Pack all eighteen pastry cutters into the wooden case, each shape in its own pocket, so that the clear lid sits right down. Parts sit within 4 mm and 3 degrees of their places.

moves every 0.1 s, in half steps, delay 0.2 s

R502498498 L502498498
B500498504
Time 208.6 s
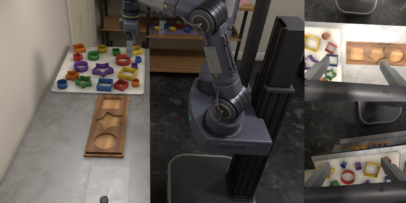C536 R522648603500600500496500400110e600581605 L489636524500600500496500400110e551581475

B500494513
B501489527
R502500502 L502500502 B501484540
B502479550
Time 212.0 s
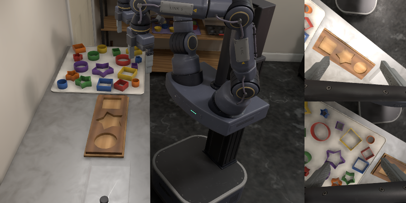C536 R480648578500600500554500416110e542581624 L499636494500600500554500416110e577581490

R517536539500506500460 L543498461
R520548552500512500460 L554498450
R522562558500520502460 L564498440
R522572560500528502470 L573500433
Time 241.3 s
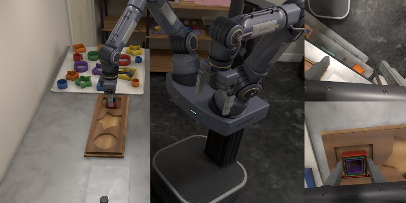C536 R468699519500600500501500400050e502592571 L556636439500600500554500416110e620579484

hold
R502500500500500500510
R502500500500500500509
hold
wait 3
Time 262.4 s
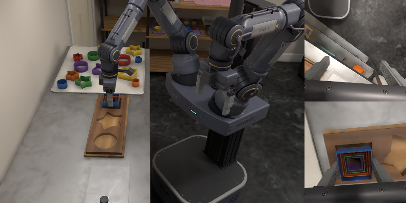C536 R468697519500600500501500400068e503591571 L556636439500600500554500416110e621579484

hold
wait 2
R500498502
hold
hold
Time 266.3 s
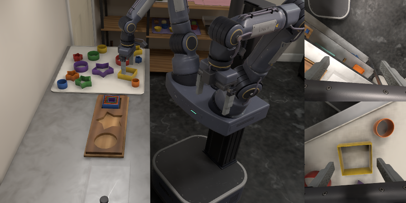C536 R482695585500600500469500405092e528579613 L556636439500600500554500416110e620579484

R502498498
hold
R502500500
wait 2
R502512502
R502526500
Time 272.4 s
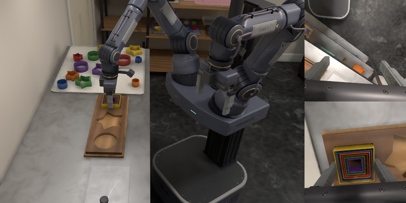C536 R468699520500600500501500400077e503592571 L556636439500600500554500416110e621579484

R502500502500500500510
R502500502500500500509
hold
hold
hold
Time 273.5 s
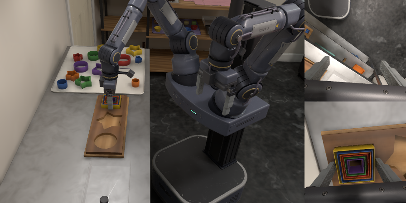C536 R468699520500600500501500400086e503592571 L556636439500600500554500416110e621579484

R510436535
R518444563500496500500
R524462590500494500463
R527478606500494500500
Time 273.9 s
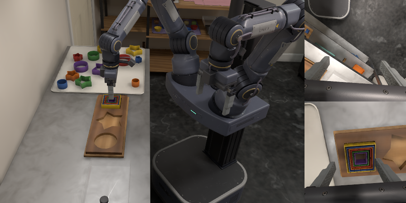C536 R469687525500600500502500400086e507587577 L556636439500600500554500416110e621579484

R527490608502494500500
R527498606502492500500
R527500604500492498500
R527500606500492498500
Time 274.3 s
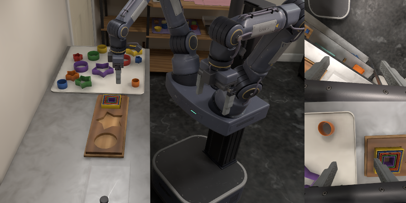C536 R475683547499600500507500400072e516581595 L556636439500600500554500416110e620579484

R529500608502492500500
R529498608502492500500
R529498608502490500500
R529498608500490500500
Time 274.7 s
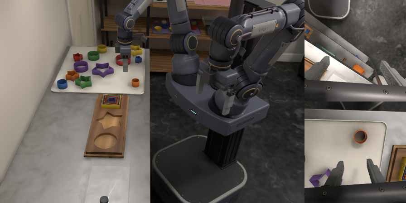C536 R481683570500600500513500401049e527579611 L556636439500600500554500416110e620579484

R529500606500492500500
R529500606502494500500
R527500606502494500500
R527506608502492498500
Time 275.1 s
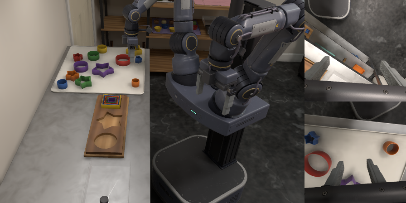C536 R487683593500600499520499402049e542580623 L556636439500600500554500416110e620579484

R527516606502492498500
R522532584
R516544563502496500500
R509542537
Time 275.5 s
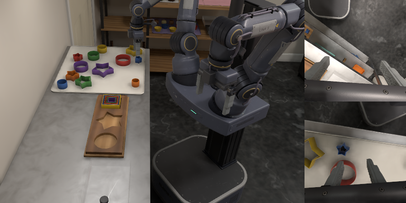C536 R492686615500600499525499403049e554582627 L556636439500600500554500416110e620579484

R505534518
R502520506
hold
hold
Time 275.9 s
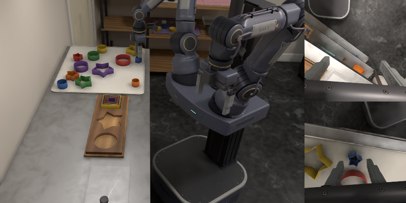C536 R494694622500600500526500404049e550580624 L556636439500600500554500416110e620579484

hold
hold
hold
R500500498
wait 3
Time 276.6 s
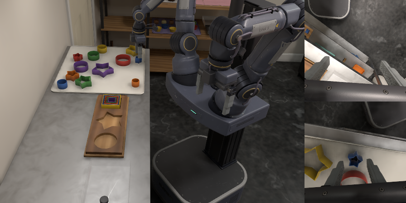C536 R494694622500600500526500403049e549580624 L556636439500600500554500416110e620579484

R500514500
R500528498
R500530498500502500500
R500524500
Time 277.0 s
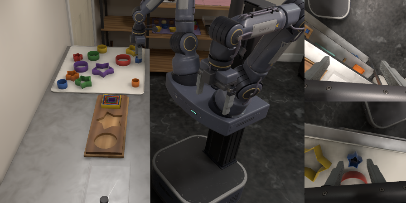C536 R494697622500600500526500403049e547580623 L556636439500600500554500416110e620579484

hold
hold
R502500500
hold
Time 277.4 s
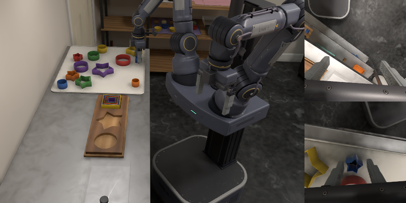C536 R494701622500600500525500403049e540579620 L556636439500600500554500416110e620579484

hold
R500498502500500500479
hold
hold
R502500500
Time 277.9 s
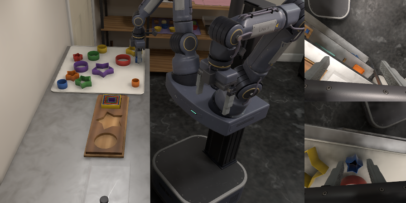C536 R494701622500600500525500403049e540579620 L556636439500600500554500416110e620579484

hold
hold
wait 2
R502484500
R500464500
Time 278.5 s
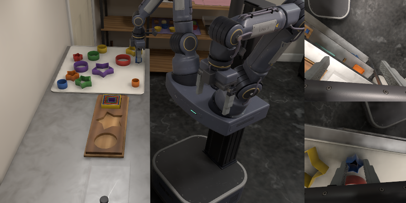C536 R494701622500600500525500403034e540579620 L556636439500600500554500416110e620579484

R500444496
R499432486500502500500
R493436455500504500500
R487450423500508500500
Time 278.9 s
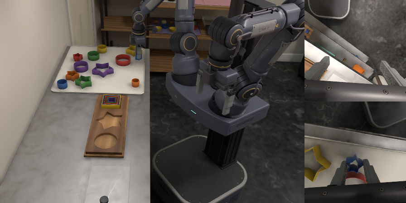C536 R494694621500600500525500403034e549580624 L556636439500600500554500416110e620579484

R483472405498510500500
R483488399498510500500
R481496394498510500500
R481498394498512500500
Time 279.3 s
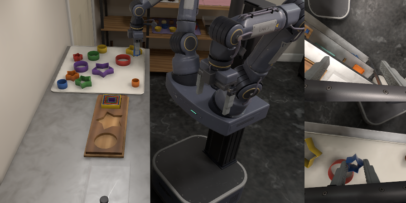C536 R491683607500600501520501402034e553581627 L556636439500600500554500416110e620579484

R481500394498514500500
R483500397498514500500
R483500397498514500500
R483500399498514500500
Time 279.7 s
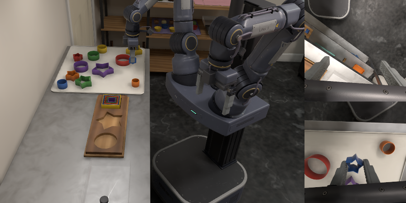C536 R487683585500600501511501401034e540580621 L556636439500600500554500416110e620579484

R481500396498514500500
R481500396498514502500
R483500399498514502500
R483500401498514500500
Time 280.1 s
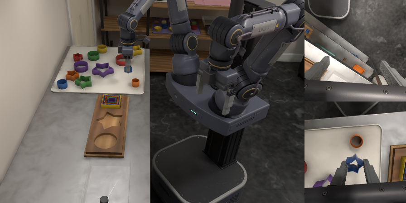C536 R483683562500600501500501400034e526579610 L556636439500600500554500416110e620579484

R481500398500516500500e462510419
R481498396500516500500
R483498397498514502500
R483498399498512502500
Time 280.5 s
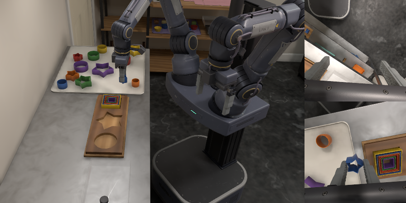C536 R478683540500600501489501401034e516581594 L556636439500600500554500416110e620579484

R483498399498512500500
R481500400498512500500
R481502398498510500500
R483504405500510502500
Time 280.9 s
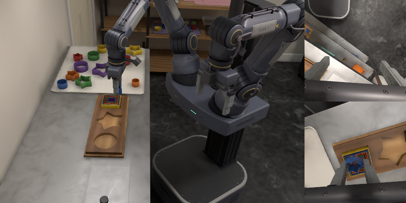C536 R474683518500600500479500402034e510586576 L556636439500600500554500416110e621579484

R486510415500508502500
R489516431498506500500
R491520455498504500500
R496522478
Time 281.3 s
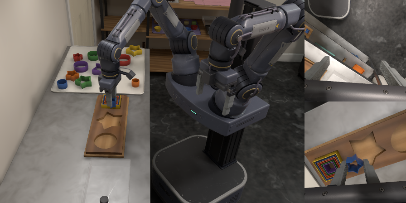C536 R471684496500600501472501404034e506595559 L556636439500600500554500416110e621579484

R499514492
hold
hold
hold
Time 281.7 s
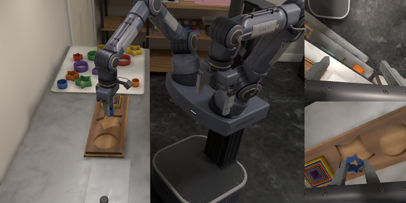C536 R469688489500600500470500405034e504600553 L556636439500600500554500416110e621579484

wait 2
R500498504
hold
R502498504
hold
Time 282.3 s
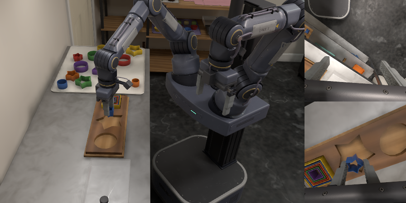C536 R469688489500600500470500405034e504599553 L556636439500600500554500416110e621579484

hold
R500506502500504500500
R500514504500508500500
R502520504500506500500
R502520502
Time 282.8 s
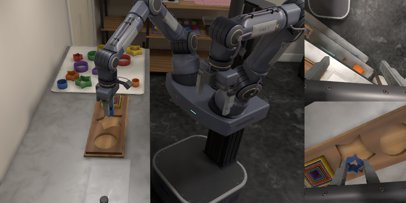C536 R469689490500600500469500405034e504599553 L556636439500600500554500416110e621579484

R502524502
R502524502
R502522502
R500520502
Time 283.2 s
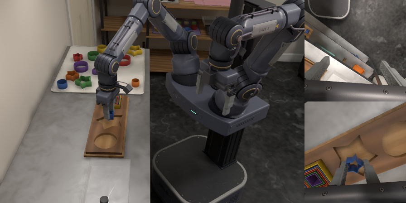C536 R469694490500600500467500406034e504601552 L556636439500600500554500416110e621579484

R500514502
R500510502
hold
hold
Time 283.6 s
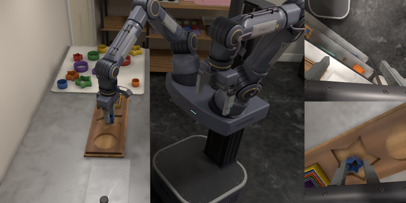C536 R469698490500600500467500406034e503602550 L556636439500600500554500416110e621579484

R502500502500500500510
R502500502500500500509
hold
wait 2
R500498502
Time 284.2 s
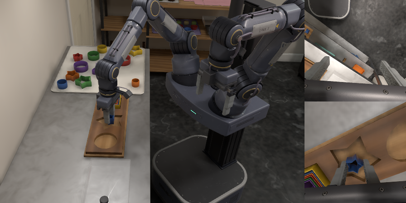C536 R469699490500600500467500406035e503603550 L556636439500600500554500416110e621579484

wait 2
R500482502
R500464504
R497444514
R490434529500498500500
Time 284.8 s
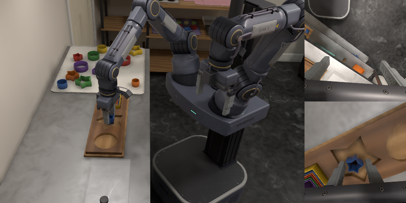C536 R469698490500600500467500406043e503602550 L556636439500600500554500416110e621579484

R476444556500496500500
R464460582500494500518
R459478595500494500500
R459490595500494500500
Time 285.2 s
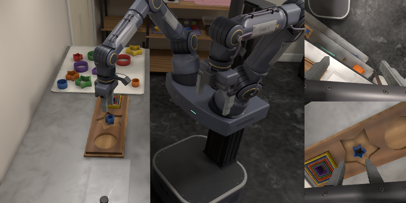C536 R467686496500600500468500405043e504596558 L556636439500600500554500416110e621579484

R459496597500494500500
R459498599500492500500
R459498597500492500500
R459498597500492500500
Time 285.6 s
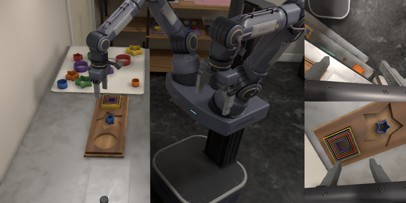C536 R458683516500600500472500404061e503591572 L556636439500600500554500416110e621579484

R457498599500492500500e490498555
R457500597500490500500
R459500595502490500500
R459498597502492500500
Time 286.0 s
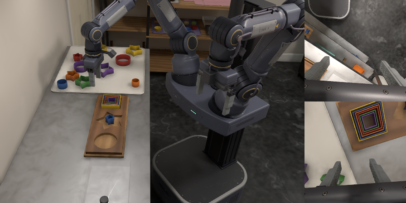C536 R448683538500600499479499402061e502590584 L556636439500600500554500416110e621579484

R459498595500492500500
R459500597500490502500
R459498597500490502500
R459498597500492500500
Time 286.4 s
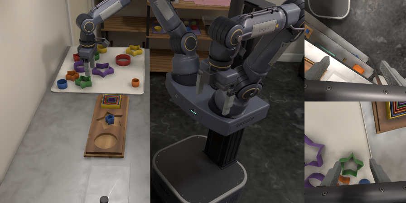C536 R439683558500600500486500401061e500590593 L556636439500600500554500416110e621579484

R459500597500492500500
R459500597502492500500
R459498595502492500500
R461498596500492500500
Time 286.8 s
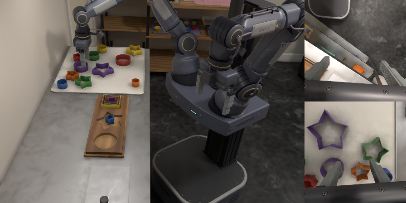C536 R430683579500600499493499400061e498592601 L556636439500600500554500416110e621579484

R459500597500492502500
R459502597500492502500
R459508593500494500500
R464518588502494500500
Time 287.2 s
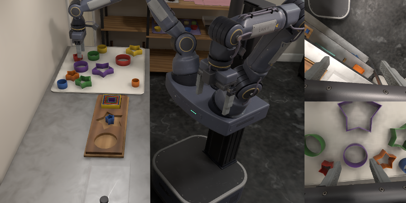C536 R421683600500600499499499400061e494597606 L556636439500600500554500416110e621579484

R469534574
R478542555500496502500
R490540529
R497530512
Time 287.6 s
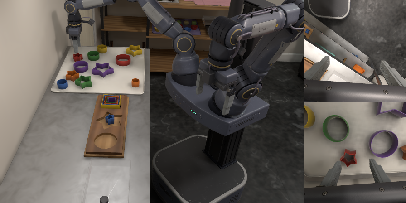C536 R412687619500600500503500400061e487606612 L556636439500600500554500416110e621579484

R500516502
hold
hold
hold
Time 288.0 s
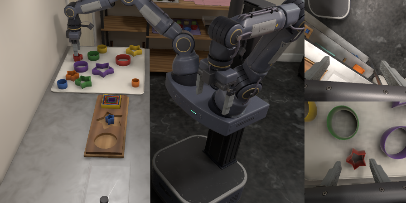C536 R410694623500600499505499400061e484610613 L556636439500600500554500416110e621579484

hold
R502498498
R502498496
hold
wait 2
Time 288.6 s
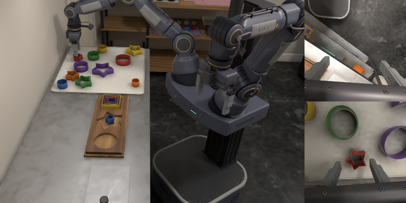C536 R410695623499600499504500400061e484610613 L556636439500600500554500416110e621579484

R504512500
R504526502
R504530502
R502524500
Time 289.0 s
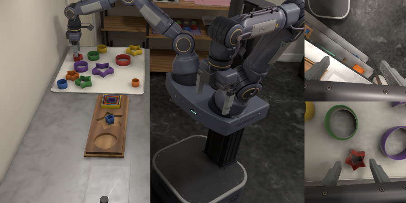C536 R411696623499600500505500400061e484610613 L556636439500600500554500416110e621579484

R502512500
hold
hold
hold
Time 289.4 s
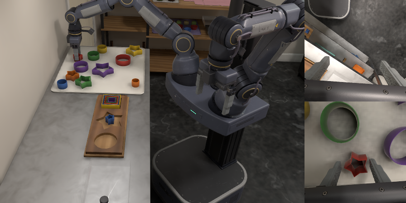C536 R411701623500600499504500400061e483612613 L556636439500600500554500416110e621579484

R502498498500498500480
hold
R502498500
hold
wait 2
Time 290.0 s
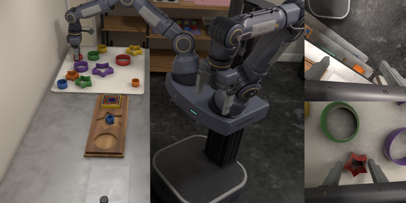C536 R411701623500600499505500400048e483612613 L556636439500600500554500416110e621579484

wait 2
R502480500
R502460498
R505436492
R511424481
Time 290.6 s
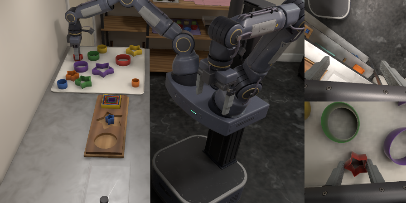C536 R411700623500600499505499400046e483611613 L556636440500600500554500416110e621579484

R526434450500498498500
R538454420500496498500
R545474403502496500500
R547488399500494500500
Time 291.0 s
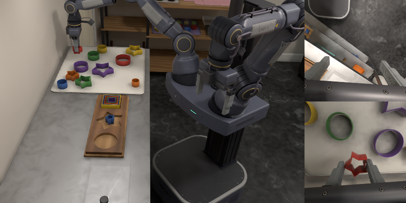C536 R413686618500600499506499400046e488604611 L556636440500600500554500416110e621579484

R547496397500494500500
R547498399500494500500
R547498399500494500500
R547498399498494498500
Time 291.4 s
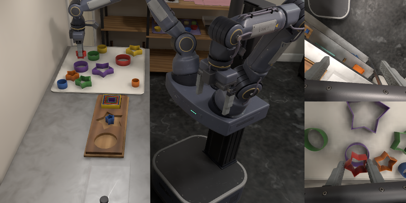C536 R422683596500600500510500400046e495595605 L556636439500600500554500416110e620579484

R547498399498494498500e511488481
R547498401500492500500
R547498397500492500500
R545498401500492500500
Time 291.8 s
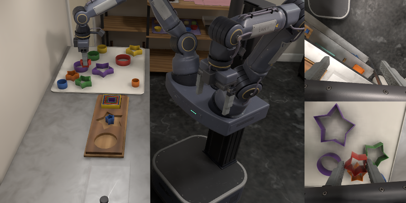C536 R432683574500600500514500401046e499592600 L556636439500600500554500416110e620579484

R545500401500492500500
R547498397498494500500
R547498399498494500500
R547498401498492500500
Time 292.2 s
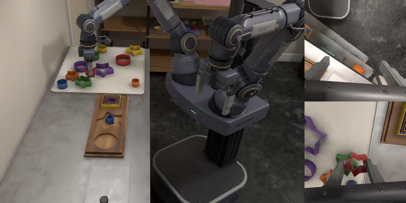C536 R442683552500600501520501402046e500590593 L556636439500600500554500416110e621579484

R547500403500492500500
R547498401500494500500
R547498399500494500500
R545500401498494500500
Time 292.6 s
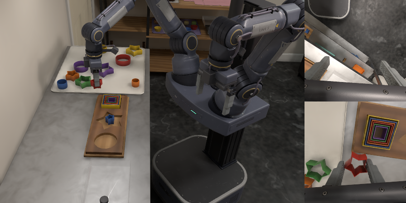C536 R452683530500600500525500403046e500591583 L556636439500600500554500416110e621579484

R547502399498494500500
R545504405500496500500
R540508413500496500500
R533516426
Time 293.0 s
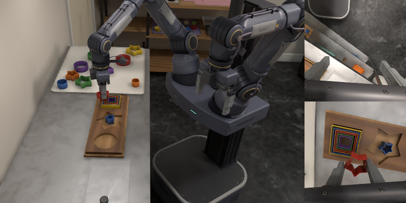C536 R462683508500600500529500404046e501594569 L556636439500600500554500416110e621579484

R523522452498498500500
R514522475
R505512490
hold
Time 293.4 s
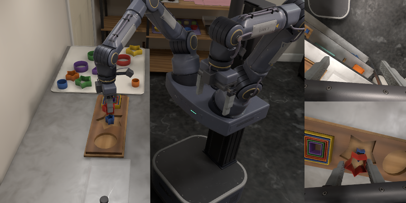C536 R469687492500600501531501405046e502599557 L556636439500600500554500416110e621579484

hold
hold
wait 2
R500500506
hold
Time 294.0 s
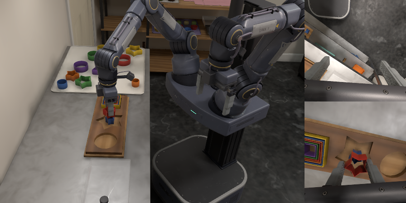C536 R469688491500600500531500405046e501600556 L556636439500600500554500416110e621579484

hold
hold
R502504502
R502512502500502500500
R500520502
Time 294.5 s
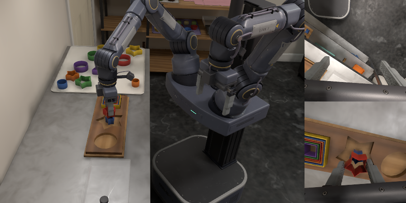C536 R469689491500600500531500405046e501600556 L556636439500600500554500416110e621579484

R500522500
R502524502
R502524502
R500524502
